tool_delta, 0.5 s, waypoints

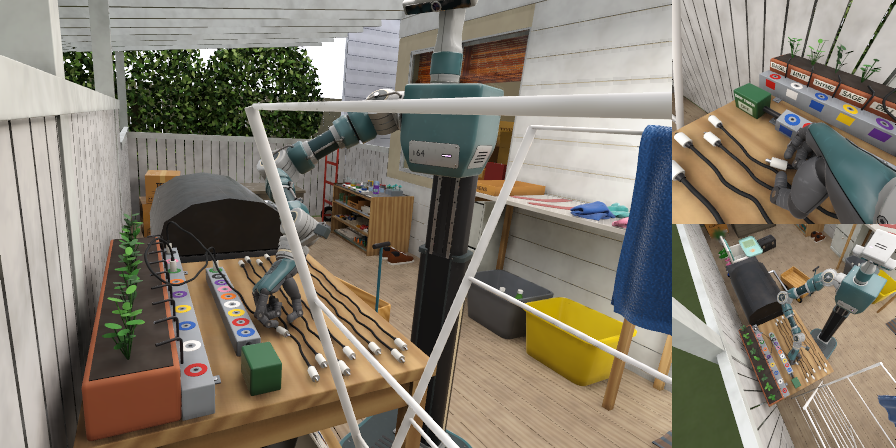R -80 408 747, 29 90 -34, -77 1 -64, 10, tips 18 29 106, 18 65 108, 6 43 74, -10 40 66, -21 39 60. Base. Camera 421, 2 25 97, 100 -6 0

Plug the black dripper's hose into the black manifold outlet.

R497502519504494491501t500500500i500500500m500500500r500500500l501500499 B500500500
